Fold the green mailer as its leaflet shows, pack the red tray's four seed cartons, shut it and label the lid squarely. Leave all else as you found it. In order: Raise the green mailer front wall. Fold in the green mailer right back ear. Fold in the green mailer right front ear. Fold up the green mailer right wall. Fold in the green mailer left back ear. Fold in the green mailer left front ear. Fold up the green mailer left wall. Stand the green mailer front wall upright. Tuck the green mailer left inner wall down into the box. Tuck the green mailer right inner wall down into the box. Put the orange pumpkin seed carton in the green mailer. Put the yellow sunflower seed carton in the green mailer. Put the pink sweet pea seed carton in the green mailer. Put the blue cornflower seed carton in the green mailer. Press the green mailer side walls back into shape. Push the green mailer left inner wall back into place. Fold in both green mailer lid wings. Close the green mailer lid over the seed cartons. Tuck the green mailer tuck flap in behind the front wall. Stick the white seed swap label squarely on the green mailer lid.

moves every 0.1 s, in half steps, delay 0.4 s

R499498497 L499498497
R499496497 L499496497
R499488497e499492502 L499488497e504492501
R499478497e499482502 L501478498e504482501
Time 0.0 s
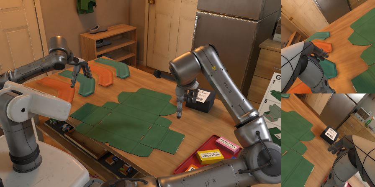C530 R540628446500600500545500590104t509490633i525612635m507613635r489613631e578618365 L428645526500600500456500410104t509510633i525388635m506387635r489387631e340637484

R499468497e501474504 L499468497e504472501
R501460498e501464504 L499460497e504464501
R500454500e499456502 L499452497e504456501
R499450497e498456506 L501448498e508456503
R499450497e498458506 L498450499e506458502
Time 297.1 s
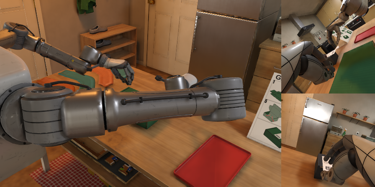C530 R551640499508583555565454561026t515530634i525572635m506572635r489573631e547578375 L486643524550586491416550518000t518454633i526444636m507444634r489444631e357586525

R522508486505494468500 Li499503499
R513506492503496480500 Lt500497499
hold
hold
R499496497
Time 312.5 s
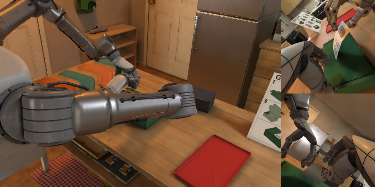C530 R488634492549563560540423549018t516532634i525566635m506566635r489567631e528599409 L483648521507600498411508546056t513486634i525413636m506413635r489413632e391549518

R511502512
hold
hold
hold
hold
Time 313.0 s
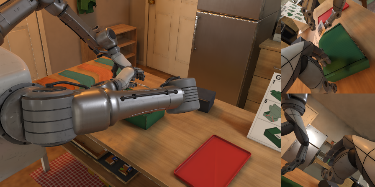C530 R496630502550562561540421547018t516532634i525566635m506566635r489567631e529595409 L477647527493600504414492550056t513485634i525413636m506413635r489413631e395543515

R499500497
L501498496
hold
hold
Rt500500499
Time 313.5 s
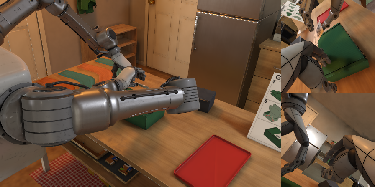C530 R497631503549562561539421547018t516532635i525566635m506566635r489567631e529595409 L477647526492600505414491550056t513485634i525413636m506413635r489413631e395543514

hold
R498502495
R487520489500504500500t500499500
R477540481500506500500e478536514
R476544479498506499500e482534511
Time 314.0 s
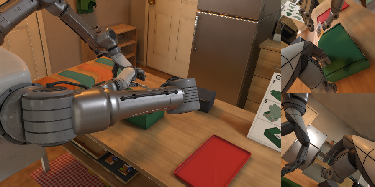C530 R497631503549562561539421547018t516532635i525566635m506566635r489567631e529595409 L477647526492600505414491550056t513485634i525413636m506413635r489413631e396543514

R481540481497504503500e488526504 L502498494
R485536482494502504500 L524502479e519520500
R489534483494500506500 L547506461e530532500
R492534487494500504500 L559510453500498500500e539538497
R495530490497500503500 L559510453e540538495
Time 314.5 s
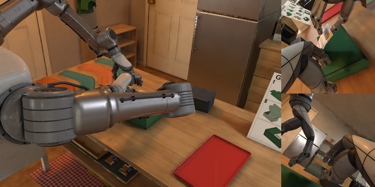C530 R493638500551562560541421546018t516532634i525566635m506566635r489567631e526601411 L477647526492600505414491550056t513485634i525413636m506413635r489413631e396543514

R496516494 L547512461e530540498
Rt500500501 L536516470e528538497
R499500497 L520516479e522532499
L510512489
Rt500501500 L502512494
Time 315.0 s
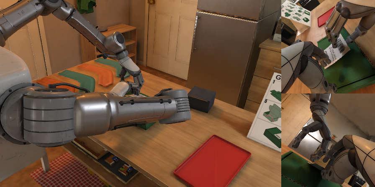C530 R491647496549566556544425550018t516532634i525566635m506566635r489567631e524606410 L489649518492600504413491549056t513485634i525413636m506413635r489413631e402548514

R499498497 L499512496
hold
Rt500501499 L496510499
Rt500502499 Li501498500
Li501497500
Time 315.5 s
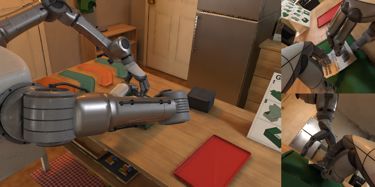C530 R490648496549567556544425550018t515532635i525566635m506566635r489567631e524607410 L494653514493600504413491549055t513485634i525414635m506413635r489413631e406554513

Rt500501500
Lm500498501
R501498498497500501500 Li501496500
R499498497491500507500
R496500494485500514500
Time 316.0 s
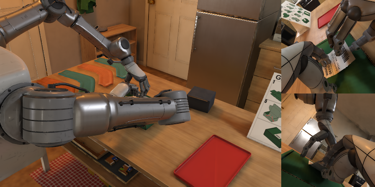C530 R490648496549567556544425550016t516534634i525566635m506566635r489567631e524607410 L494653513494600504413492549054t513485634i525415635m506414635r489413631e405555514

R494500492482500515500 Lm500498502
R493500491485500512500 Li500497501
R493498491486500510500
R493500491488500511500
Lm501497502
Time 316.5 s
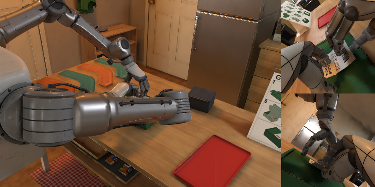C530 R490649496545572552548431554016t516534634i525566635m506566635r489567631e525606409 L494653514494600504413493549055t513485634i525414635m506414634r489413631e405555514

hold
R501498498
Li499498500
R499496496t500498500i499503500m500503500r500503500 L497508497
R495488477500496500500t499495500i499506500m500506500r500506500e511488491 L495496496m500496502
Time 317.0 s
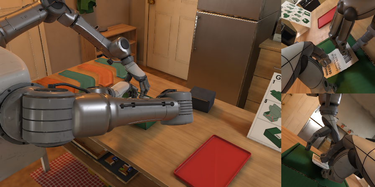C530 R488649493538581543554442561016t516534634i525566635m506566635r489567631e526605408 L494653513494600504413493549055t513485634i525413636m506414635r489413631e405555514

R496480456500492500500t499492500i500509500m500509500r500509500e525480477 L493484491
R516474440503482499500t498490500i500510500m500510500r500510500e549466443 L481482475i500501500m500496501
R542472432505472498500t499493500e571450404 L471486460i500502500m500501499
R556472428505466498500e576438378 L473500463m500502498
R560472430505466498500e570432363 L483514475m500503499
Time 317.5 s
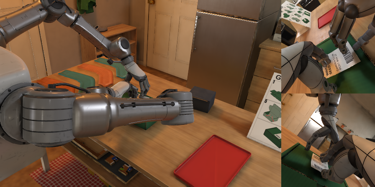C530 R488649492538582544553442562020t516532634i525569635m506569635r489570631e527604407 L494653514494600504413492549056t513485634i524411636m507414636r489413631e405554514

R571474440503466499500e557426354 L491520490m500501499
R583478448500468500500e541424351 L495518496
R593478456497472501500e526422359 L496510499
R598480460497476503500e509434370 Li501500500
R601482465497478503500e500448384
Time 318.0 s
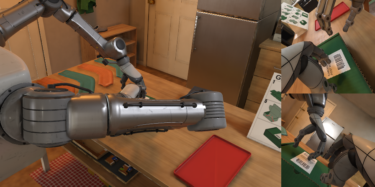C530 R497641475528579555536439570040t514523634i525579635m506579635r489580631e543592383 L489652507493600505413491549056t513485634i524413636m507413636r489413631e402549514

R595484469497480501500
R562490479497488501500 Li501500500
R524496491 L496508501m499499501
hold
Li501499500
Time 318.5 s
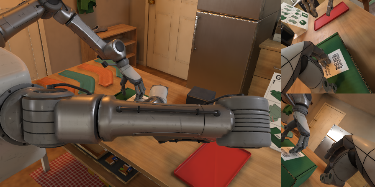C530 R518637465515580559520439577040t514523634i525579635m506579635r489580631e549574347 L489653506493600504413492549055t513485634i524413635m507414635r489413631e402551515

hold
Lm500498502
hold
R497500501 Lm500497502
hold
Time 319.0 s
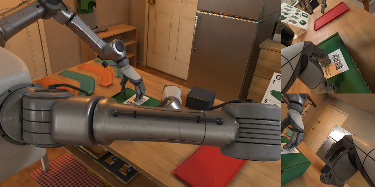C530 R528635462510580559515441579040t514523634i525579635m506579635r489580631e548572339 L489653506494600504413492549055t513485634i525414635m506414635r489413631e402551515

hold
R497498501 Li500499501m500496502
hold
L496502501
L494490498i500499500m500496502
L487484487
L478484471m500498500
L472494465i500501500m500502499
L476506471
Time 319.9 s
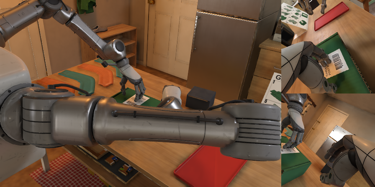C530 R528635462510580558515441579040t514523634i525579635m506579635r489580631e548572340 L489653506493600504413492549055t513485634i525413636m506413636r489413631e402551514

L484516484m500502499
L493520496
L498514499
hold
L496502501i499499500
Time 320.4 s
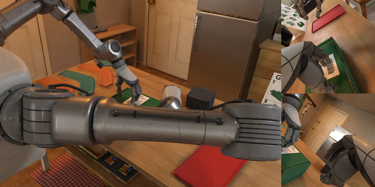C530 R528635462510580559515441579040t514523634i525579635m506579635r489580631e548572340 L484652500493600505413491549056t513485634i525413636m506412636r489413631e399546514

L496490501i499498500
L492472504
L487456508
L482460509
L488478504i501500500
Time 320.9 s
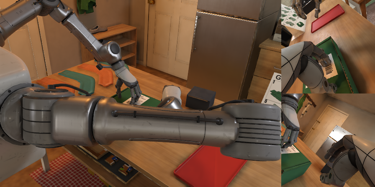C530 R528635462510580558515441579040t514523634i525579635m506579635r489580631e548572340 L484653499493600504413492549055t513485634i525414636m506413635r489413631e399548515

hold
hold
hold
hold
L496498501
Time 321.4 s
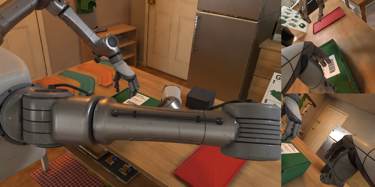C530 R528635462510580559515441579040t514523634i525579635m506579635r489580631e548572340 L482646501493600505413491549056t513485634i524413636m506413635r489413631e396542514

hold
L496498501
hold
hold
R497494490498498499500t500498500i500501500m500501500r500501500 L472486514495490490500t500502500i500499500m500499500r500498500
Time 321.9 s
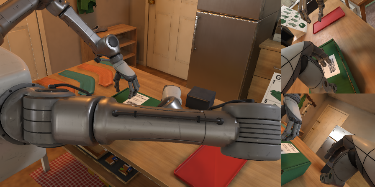C530 R528635462510580559515441579040t514523634i525579635m506579635r489580631e548572340 L482646501492600505413491549056t513485634i525413636m506413635r489413631e396542514

R498488480496498501500t499495500i500505500m500505500r500505500 L448474529492478480500t499505500i500495500m500495500r500495500
R495484477494498500500t499492500i500508500m500508500r500508500 L432468538491472476500t499508500i500492500m500492500r500491500
R495484477496498501500t498490500i500510500m500510500r500510500 L431470535491472476500t498510500i500490500m500489500r500490500
R499488478496496501500t498489500i500511500m500511500r500511500 L433474534491472476500t499509500i500491500m500491500r500491500
R503490478496496501500t498490500i500510500m500510500r500510500 L436476533493472477500
R502488477496498501500 L435478530495470477500
